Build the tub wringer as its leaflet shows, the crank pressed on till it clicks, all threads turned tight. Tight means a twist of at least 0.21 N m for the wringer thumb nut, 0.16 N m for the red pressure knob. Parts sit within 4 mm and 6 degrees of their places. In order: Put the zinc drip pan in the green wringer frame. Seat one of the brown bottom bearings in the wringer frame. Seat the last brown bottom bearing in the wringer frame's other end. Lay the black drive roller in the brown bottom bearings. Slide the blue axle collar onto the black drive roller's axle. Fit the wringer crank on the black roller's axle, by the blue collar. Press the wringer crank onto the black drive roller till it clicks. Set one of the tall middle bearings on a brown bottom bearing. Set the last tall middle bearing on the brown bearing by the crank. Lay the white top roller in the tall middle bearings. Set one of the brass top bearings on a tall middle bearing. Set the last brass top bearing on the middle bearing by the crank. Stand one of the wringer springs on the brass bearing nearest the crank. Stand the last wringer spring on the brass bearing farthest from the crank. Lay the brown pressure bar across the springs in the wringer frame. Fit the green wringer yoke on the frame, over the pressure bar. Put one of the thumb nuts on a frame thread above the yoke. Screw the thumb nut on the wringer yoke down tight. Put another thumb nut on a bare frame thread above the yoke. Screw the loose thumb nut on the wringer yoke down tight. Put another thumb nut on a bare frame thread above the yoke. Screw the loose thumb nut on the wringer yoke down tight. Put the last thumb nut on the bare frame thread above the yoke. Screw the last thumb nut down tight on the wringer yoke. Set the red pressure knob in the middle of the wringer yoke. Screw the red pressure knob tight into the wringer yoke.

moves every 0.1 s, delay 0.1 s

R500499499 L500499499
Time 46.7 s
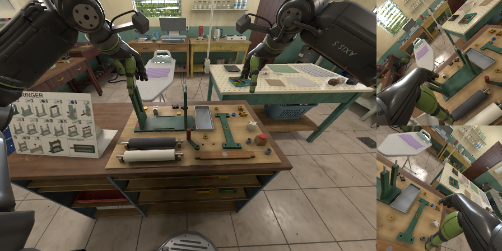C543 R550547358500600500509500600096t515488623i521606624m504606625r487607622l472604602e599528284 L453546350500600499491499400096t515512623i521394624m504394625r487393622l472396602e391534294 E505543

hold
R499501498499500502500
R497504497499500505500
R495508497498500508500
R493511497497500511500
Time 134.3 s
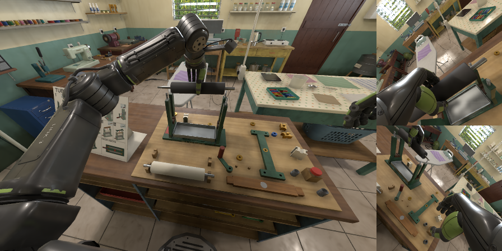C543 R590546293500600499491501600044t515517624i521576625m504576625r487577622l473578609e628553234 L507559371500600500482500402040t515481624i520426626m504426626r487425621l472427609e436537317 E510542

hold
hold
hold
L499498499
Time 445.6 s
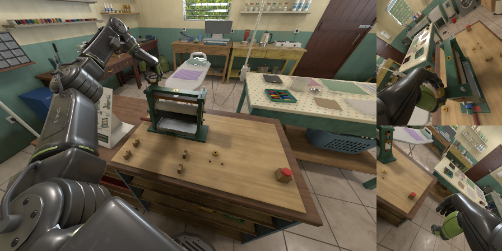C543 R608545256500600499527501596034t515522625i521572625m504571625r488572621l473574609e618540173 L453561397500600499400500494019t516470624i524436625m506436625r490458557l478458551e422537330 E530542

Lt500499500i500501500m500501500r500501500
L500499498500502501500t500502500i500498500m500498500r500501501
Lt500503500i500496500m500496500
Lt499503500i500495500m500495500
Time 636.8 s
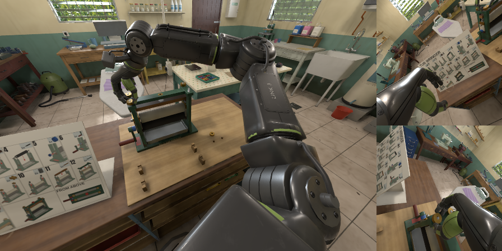C543 R441561352502600500405502531024t513527623i524566625m505567624r490543556l478542551e538524340 L379546235501600499544499410040t514480624i524426626m507425625r490460566l478460559e385542153 E459542

R502500503499448500500e467543509
R502502501498445500500t502503501i500497501m501498502r500498510l501497509
R501501500499444500500i500502500
R501500499500446500500t502502501i500501500m501497501
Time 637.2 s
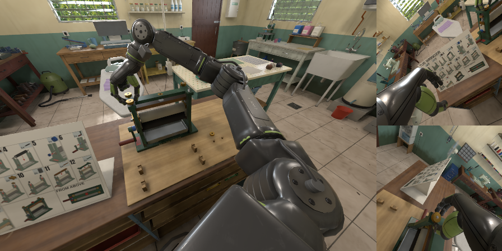C543 R441561353502600499410501456024t513528623i524568625m506567624r490542558l478540552e526540344 L379546235501600499544499410040t514480624i524426626m507425625r490460566l478460559e385542152 E459542

R501500498500463500500t501502499i499496499m500499499
R501499499500486500500t502515495i499489498m500493497r500500498l500501499
R503498500501515500500t503526490i498484496m499489495r500500497l501500497
R503498500501540500500t502523492i498488496m500491496l501500497e545505512
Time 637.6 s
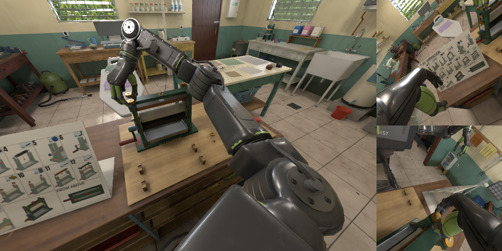C543 R441561353501600499445500416020t515530624i524566625m506564625r490541565l479539559e510539340 L379546235501600499544499410040t514480624i524426626m507425625r490460566l478460559e385542153 E459542

R504498499500552500500i498487496r500500497l501501497
R503498499500554500500t504522492m500492497r500500497l501500497
R502498499500554500500t505520494i498488497l500500498
R501498498500554501500t506518494m499492497r500500497l500500498e526487499
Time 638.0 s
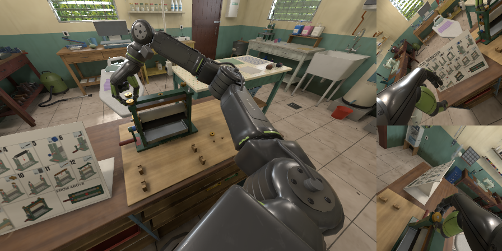C543 R441562352502600500405502468017t512532623i524565625m506564624r490541561l479540555e529541344 L379546235501600499544499410040t514480624i524426626m507425625r490460566l478460559e385542152 E459542

R501499498500553501500t505517495i498489497l500500498
R500499498501552500500t505515495i499490497m500494498r500501497l500501498
R500499498501553500500t505512497i499492498m500496499e489479495
R499499498500555500500t504511497m500497499l500501499
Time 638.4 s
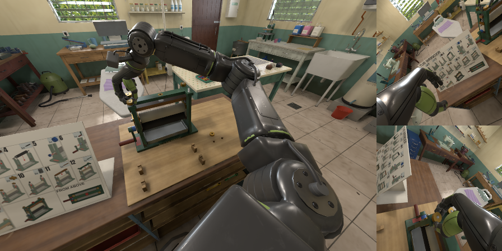C543 R442562352502600499410502544018t513531624i524565625m506563624r491541558l479539553e536535343 L379546235501600499544499410040t514480624i524426626m507425625r490460566l478460559e385542152 E459542

R499499498500558500500t504511497i498493498r499501499l500501499e465475490
R499500499501560499500t504511497r499501499
R498500499501561499500l500501499e450475481
R498500499501561499500r500501499e449465471
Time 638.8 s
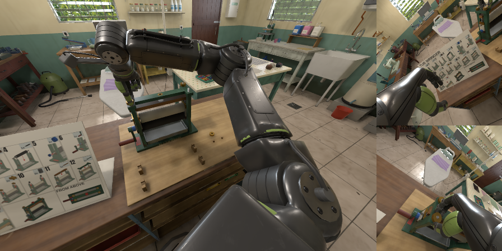C543 R441562352501600498473502596019t513530624i524565625m506563624r490542557l478541551e523526340 L379546235501600499544499410040t514480624i524426626m507425625r490460566l478460559e384542153 E459542

R499501499501560499500t505513496e449460462
R499500500501558499500t506514496i499493498e450474463
R499500501501555499500t506514496i499492498m500496499e451495470
R499500502501541500500t506515496i499491498m500495499e463503478
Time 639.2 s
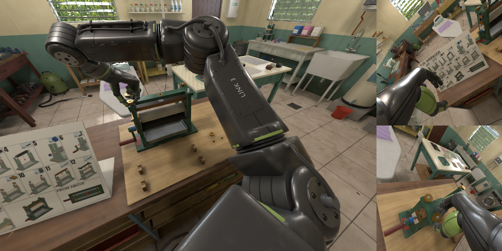C542 R441562352501600498557501582018t513531624i523565625m506563624r490543556l478542551e502512327 L379546236501600499544499410040t514480624i524426626m507425625r490460566l478460559e384542153 E459542

R500500502501520500500i499490497m500494498
hold
hold
Rt506513496i498491498m500495498
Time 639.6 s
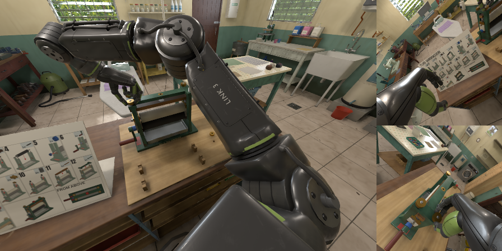C542 R441562352501600499583499556018t513531624i524565625m506563625r490543556l478542551e493513321 L379546236501600499544499410040t514480624i524426626m507425625r490460566l478460559e385542154 E459542

R500499501500501501500t503507498i499496499m500498499
R500499502t500501500i501500500m500500501
R500499502501488501500t500498500i500502500m500502500
R499499502501464501500t501496500i500504500m500504500
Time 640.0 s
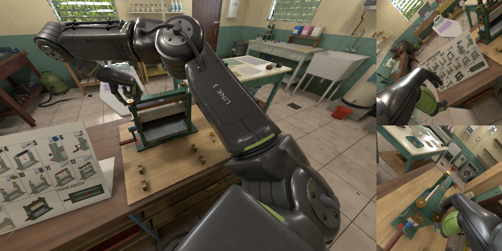C542 R441562352501600499583500555020t513530624i524566625m505564625r490543556l478542551e493513321 L379546236501600499544499410040t514480624i524426626m507425625r490460566l478460559e385542153 E459542

R500498501500448501500t501496500i500504500m500504499e542483513
R502498500500442500500i500502500
R503498498500442500500t500497500i500501500r500499501l500499501
R503498498500442501500t501498500r500497503e553505519
